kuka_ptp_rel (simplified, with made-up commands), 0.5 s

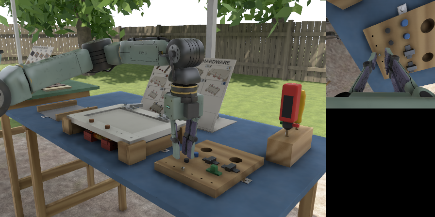R joints -8 103 85 102 -103 -93 14, 581 -344 73, 0 1 -100, 94 -33 0, 21. Torso joints 619. Base. Camera 77 -779 360, 68 68 -26, 71 -71 0

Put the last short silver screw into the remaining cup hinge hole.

PTP_REL {A1 1.72, A2 -1.92, A3 2.34, A4 0.61, A5 2.53, A6 2.30, A7 -0.33}
SET_torso({t1 -1.4})
